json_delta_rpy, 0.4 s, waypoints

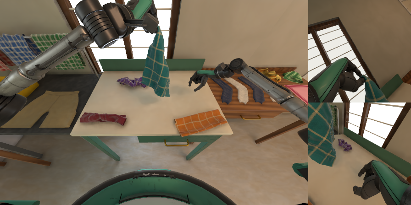R 556 -231 984, -15 37 -91, 88 47 5, 19, tips 15 23 125, 16 70 126, 6 43 74, -10 40 66, -21 39 60. L 530 -3 1285, 64 -40 -65, -63 22 -75, 0, tips 16 -40 123, 16 -55 124, 7 -45 63, -10 -43 56, -22 -42 51. Base. Head 0 48. Camera 96 0 1394, 64 0 -77, 0 -100 0

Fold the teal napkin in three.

{"right": {"position": {"x": -10.0, "y": 7.0, "z": 8.0}, "rotation": {"roll": 13.9, "pitch": 6.0, "yaw": -5.9}, "grip": 0.21, "thumb": {"thumb_x": 0.0, "thumb_y": -1.3, "thumb_z": 0.0}, "index": {"index_x": 0.0, "index_y": 1.0, "index_z": 0.0}, "middle": {"middle_x": -0.1, "middle_y": -0.6, "middle_z": -0.7}, "ring": {"ring_x": 0.0, "ring_y": 0.0, "ring_z": 0.1}, "little": {"little_x": -0.5, "little_y": 0.0, "little_z": 0.3}}, "left": {"position": {"x": 0.5, "y": 4.9, "z": 1.1}, "rotation": {"roll": -5.0, "pitch": -8.3, "yaw": -12.5}, "thumb": {"thumb_x": 0.1, "thumb_y": -7.4, "thumb_z": -2.2}, "index": {"index_x": 1.0, "index_y": 8.2, "index_z": -3.0}, "middle": {"middle_x": 0.0, "middle_y": -0.1, "middle_z": 0.0}, "ring": {"ring_x": -0.1, "ring_y": -0.2, "ring_z": -0.2}, "little": {"little_x": 0.7, "little_y": 0.8, "little_z": 0.7}}, "base": {"forward": -0.1, "left": 0.0, "turn_left": 0.0}}
